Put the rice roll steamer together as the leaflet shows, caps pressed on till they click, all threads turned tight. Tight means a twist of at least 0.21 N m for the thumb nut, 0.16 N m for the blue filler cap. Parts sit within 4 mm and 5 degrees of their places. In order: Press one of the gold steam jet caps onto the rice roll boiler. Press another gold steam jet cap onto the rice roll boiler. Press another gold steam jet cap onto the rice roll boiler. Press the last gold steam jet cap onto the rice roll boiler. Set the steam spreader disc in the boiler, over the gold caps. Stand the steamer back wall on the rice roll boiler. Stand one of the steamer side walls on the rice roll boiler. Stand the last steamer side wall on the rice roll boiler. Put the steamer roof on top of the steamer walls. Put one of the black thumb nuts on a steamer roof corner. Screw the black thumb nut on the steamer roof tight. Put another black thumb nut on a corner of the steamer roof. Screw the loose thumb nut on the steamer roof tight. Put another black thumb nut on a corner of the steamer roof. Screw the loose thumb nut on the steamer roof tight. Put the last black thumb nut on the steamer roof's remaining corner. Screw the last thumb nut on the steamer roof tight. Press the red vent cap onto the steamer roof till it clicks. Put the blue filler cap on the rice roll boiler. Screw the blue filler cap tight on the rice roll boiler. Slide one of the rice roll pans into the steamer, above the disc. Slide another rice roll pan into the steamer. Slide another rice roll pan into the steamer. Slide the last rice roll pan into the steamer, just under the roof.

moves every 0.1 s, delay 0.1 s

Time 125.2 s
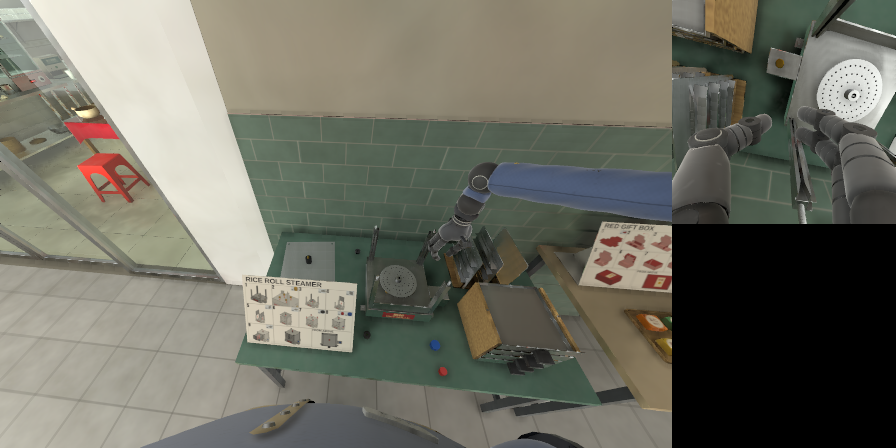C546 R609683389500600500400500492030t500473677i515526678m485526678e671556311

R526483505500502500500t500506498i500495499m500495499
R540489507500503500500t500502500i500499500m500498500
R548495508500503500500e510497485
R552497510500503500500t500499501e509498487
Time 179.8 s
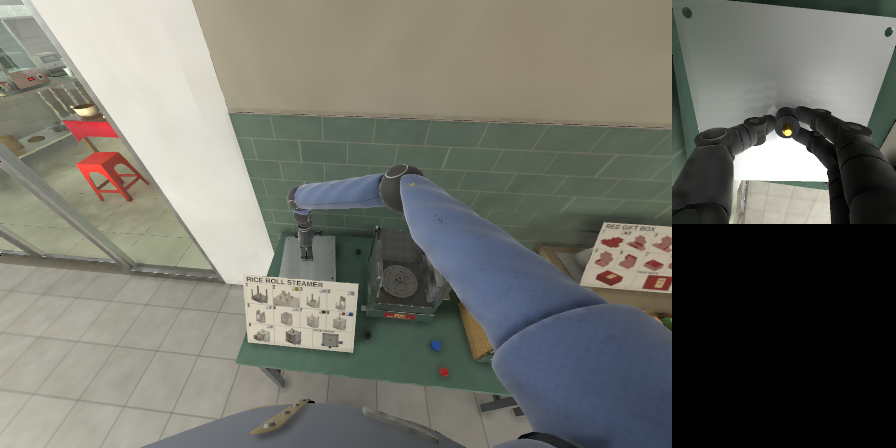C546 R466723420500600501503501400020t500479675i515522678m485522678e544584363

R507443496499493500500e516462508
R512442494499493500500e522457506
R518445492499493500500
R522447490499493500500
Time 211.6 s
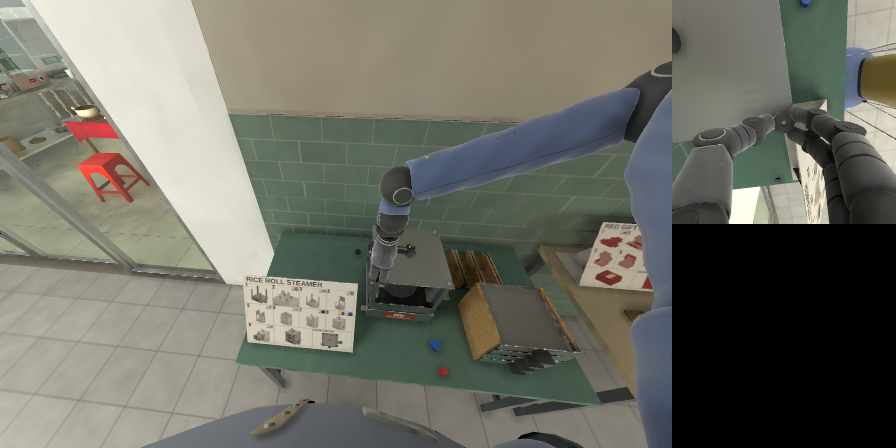C546 R536666353500600500462500408016t500477676i515516678m485515678e631530346

R500498499500550500500
R500498499500550500500
R500498498500549499500e506507498
R500498498500549499500
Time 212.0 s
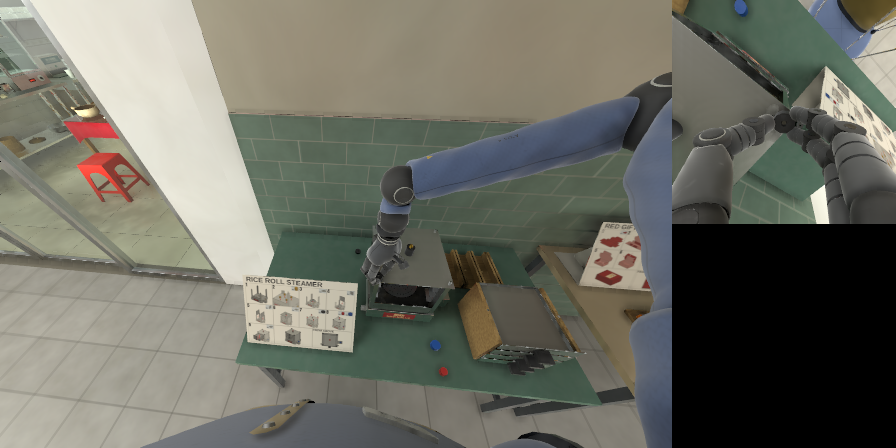C546 R536666353499600500410499456016t500477676i515517678m485515678e633533345

R500498498500549499500e505506498
R500497498500549500500
R499498498500549500500e504506498
R499498498500550499500
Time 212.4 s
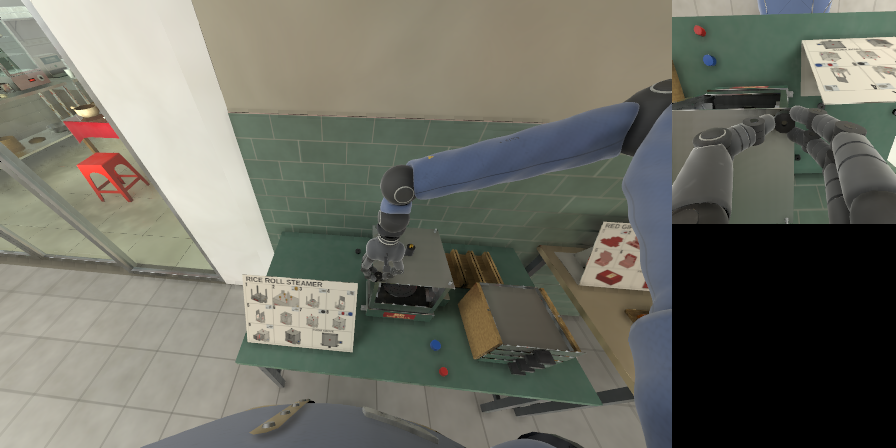C546 R537665353499600500404499526016t500477676i515517678m485515678e635536345

R499497498500549499500
R499497498500546500500e505507497
R499498498500540500500
R499497499500527500500
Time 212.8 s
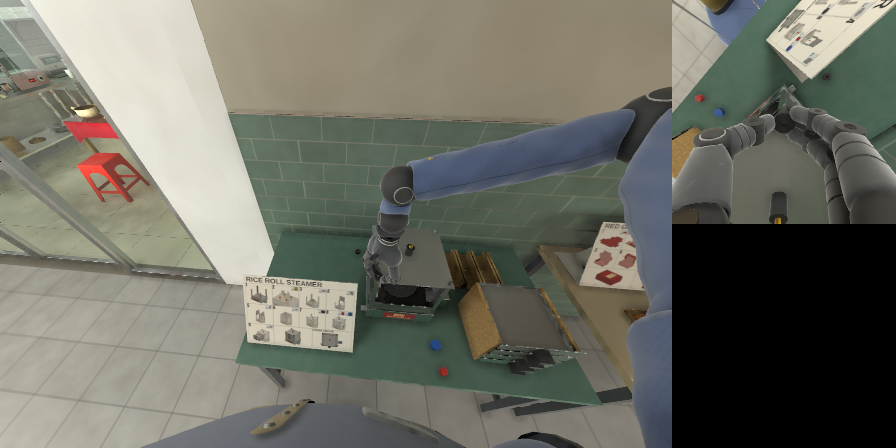C546 R537666353500600501442499582016t500477676i515517678m485515678e635539344

hold
Rt500519493i500485494
R499497499500500499500t500513495i500489496m500489496
hold
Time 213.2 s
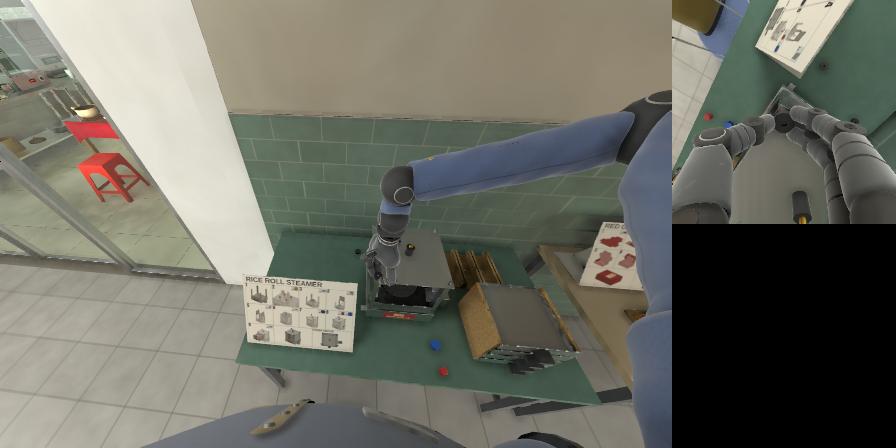C546 R537666353500600501457499590016t500477676i515517678m485515678e636540344

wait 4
R499497498m500489495
Rt500515494i500488495m500488495
hold
Rt500517493i500486494m500486494
Rt500519492i500484493m500484493
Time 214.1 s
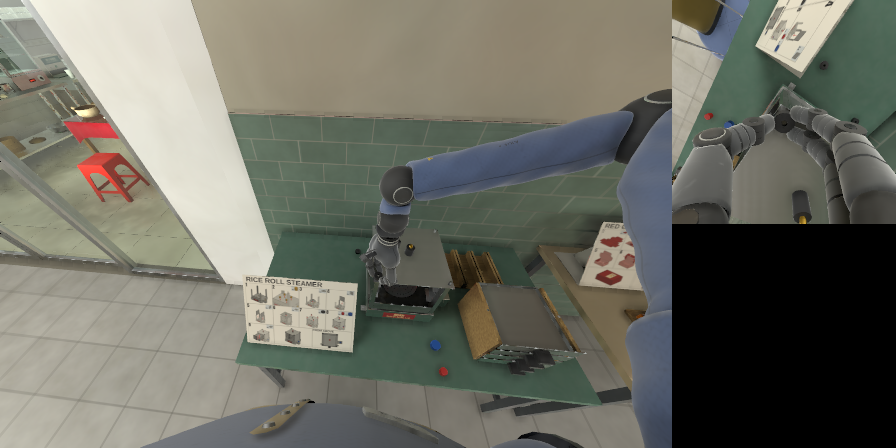C546 R537666353500600501457499590016t500477676i515517678m485515678e635540345

Rt500513495i500489496m500490496
R498496498499499500500t500503499i500498499m500498499
R498496498499498500500t500499500i500501500m500501500
R498497498500497500500t500497500i500502500m500502500
R498497498500492500500t500496500i500503500m500503500
R498498498500476500500t500495500i500506500m500506500e500496499
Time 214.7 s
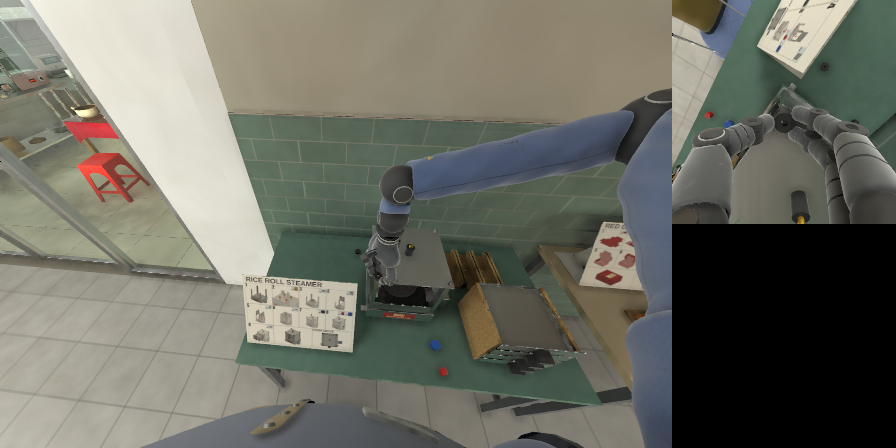C546 R536665353500600500454500589021t500475676i515520679m485517678e635540345

R499499499500462500500t500497500i500507499m500510499
R499499499500454500500t500499500m500510499e500494499
R499499499500452500500t500501500i500502500m500506500
R499499499500451500500m500501500e500494499
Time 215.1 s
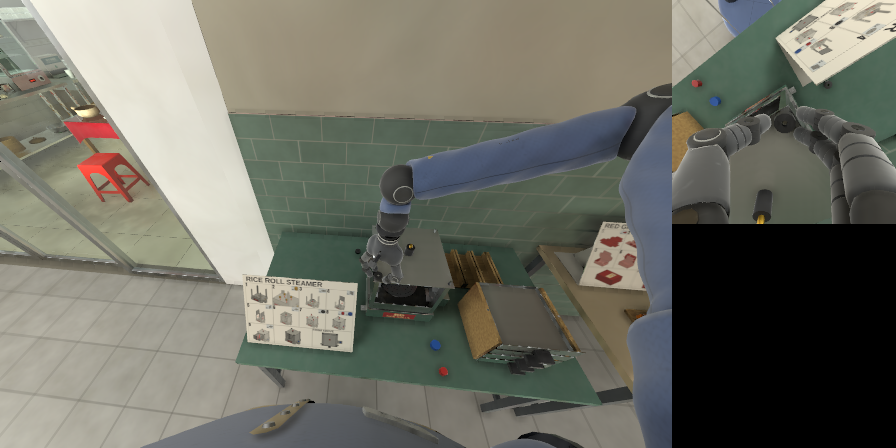C546 R537665353500600500419500558033t500471676i515526678m485526678e634537345

R499499499500451500500m500498500
R499498499500451500500m500498500e500494499
R498498499500451500500
R498499499500452500500e501494499
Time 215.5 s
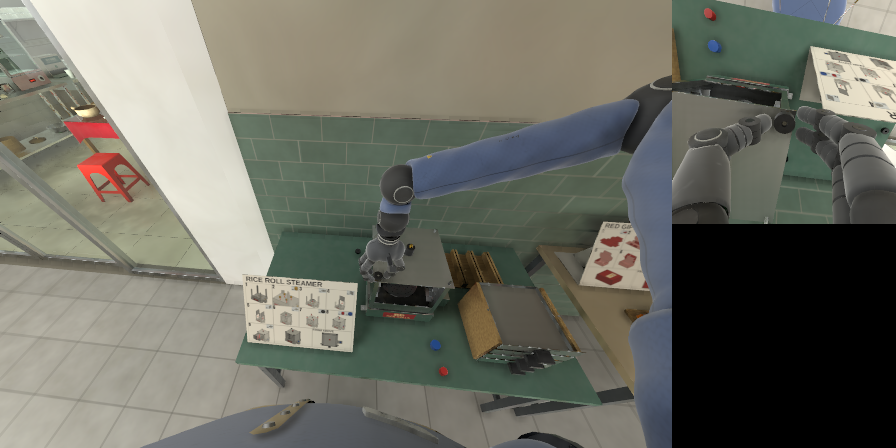C546 R537665353500600500401500490032t500472676i515526678m485527678e633534345

R499499499500452500500
R499499499500451500500e500493499
R499498499500451500500
R499498499500452500500e500493499
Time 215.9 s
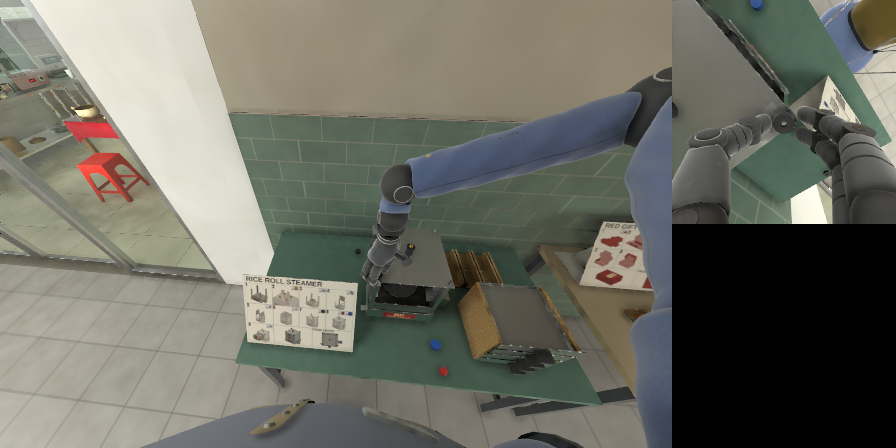C546 R537665353500600500431500427032t500472676i515526678m485527678e632531346

R499499499500452500500
R499499499500451500500e501494499
R499499499500451501500
R498498499500451501500e498493499
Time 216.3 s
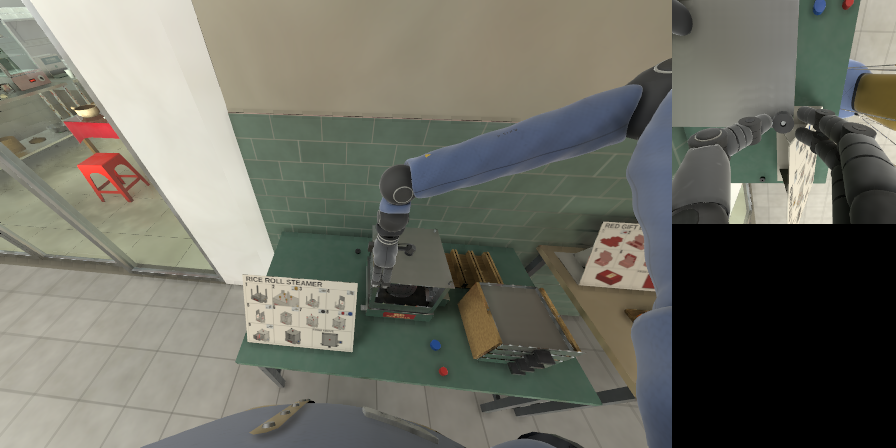C546 R537665353500600500495500400032t500472676i515526678m485527678e631528346

R499499499500451500500
R499498499501451500500
R498499498500451500500e500494499
R498499499500451500500
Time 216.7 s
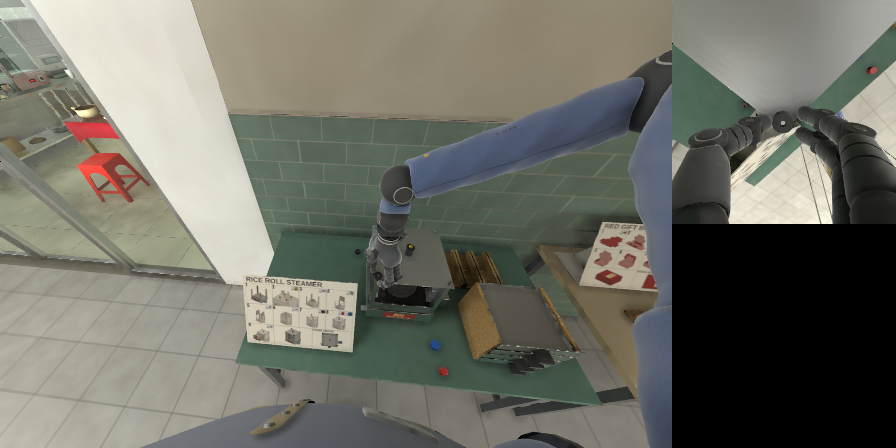C546 R537665353500600500562500422032t500472676i515526678m485527678e629526346

R499499499500451500500e499491499
R500498499500451500500
R499498499500451501500
R498499499500451501500e498495499
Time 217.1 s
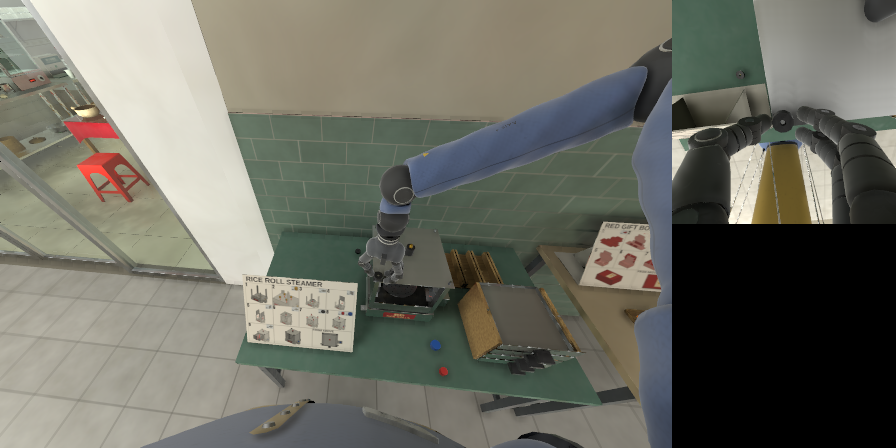C546 R537665353500600500598500482032t500472676i515526678m485527678e627521346

R499499499500451500500
R499499499500451500500e496491500
R498499499500452500500
R499498499500456500500
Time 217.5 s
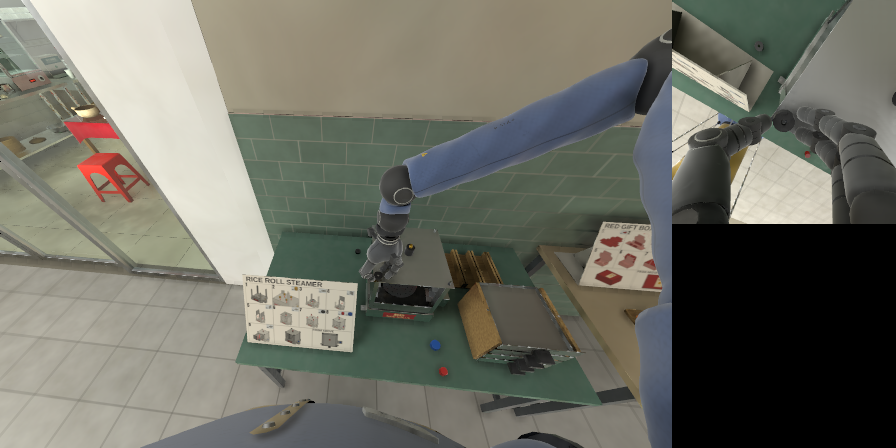C546 R536665353500600500586500551032t500472676i515526678m485527678e625518347

R499498499500461500500e499495499
R499499499500475501500
R499499499500490500500
hold
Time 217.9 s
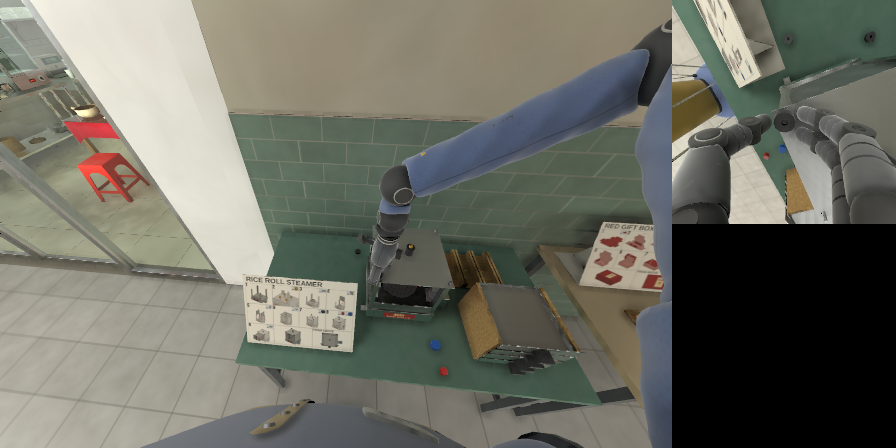C546 R536665353500600500547500588032t500472676i515526678m485527678e624516347

hold
hold
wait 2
R498500499
hold
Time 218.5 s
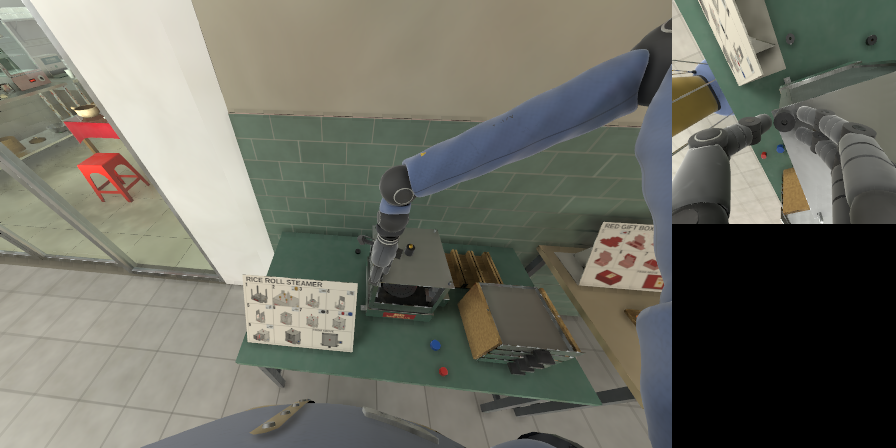C546 R537665353500600500546500589032t500472676i515526678m485527678e623516347

hold
R499499499
hold
Rt500504500i500495500m500496500
hold
Rt500504500i500495500m500495500
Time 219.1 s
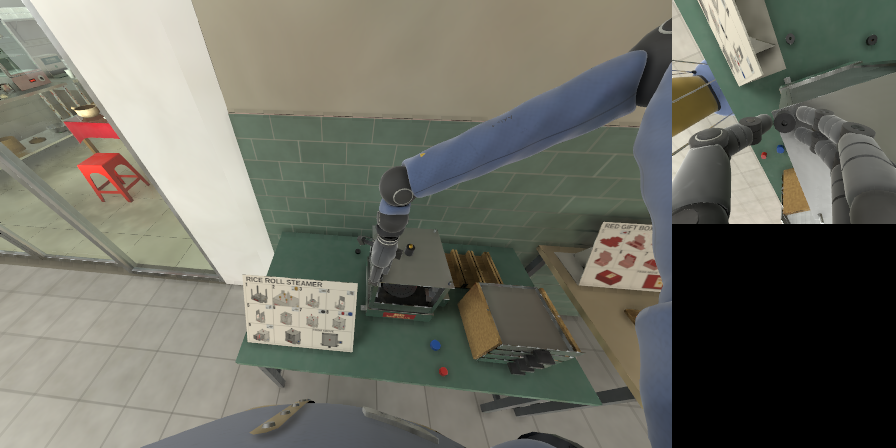C546 R536665353500600500546500589028t500474676i515524678m485525678e623516347

Rt500504500i500494500m500495500
Rt500499500i500495500
Ri500499499m500495500
Ri500500499m500495500
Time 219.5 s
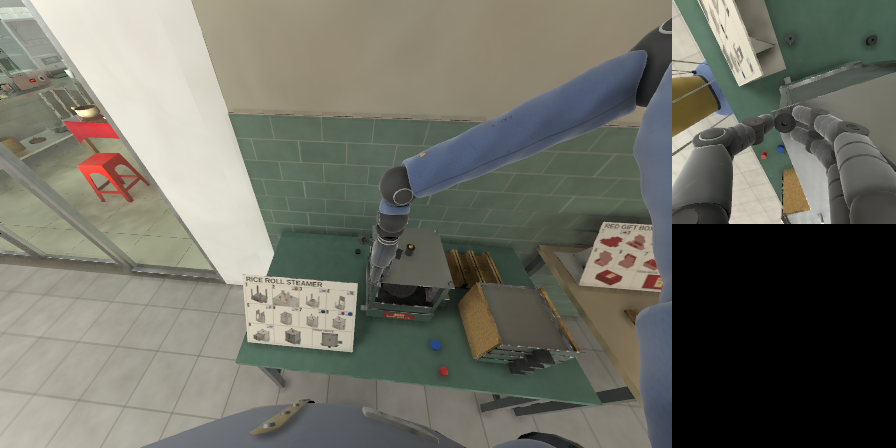C546 R537665353500600500546500589023t500475677i515520679m485519678e623516347

hold
Rt500503499i500497499m500499499
Rt500510497i500492497m500494497
Rt500511497i500491497m500493497
Rt500510497i500491497m500492497
R499498499500507500500t500512496i500489497m500490497
R499498499500524500500t500513495i500488496m500489496
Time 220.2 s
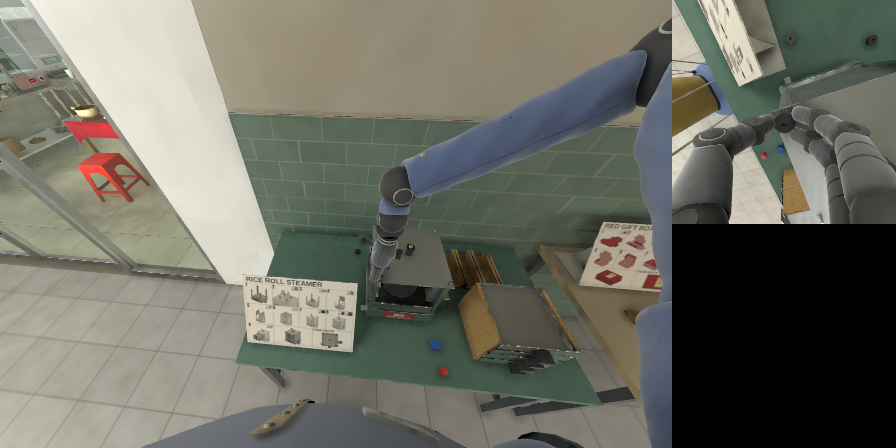C546 R536665353500600500547500588019t500477676i515519678m485517677e623516347

R499498499500539500500e507507498
R499498499500547500500t500514495i500487496m500489496
R498498499500548500500t500517493i500486495m500487495
R499498499500549499500t500519492i500485494m500486494e508508498
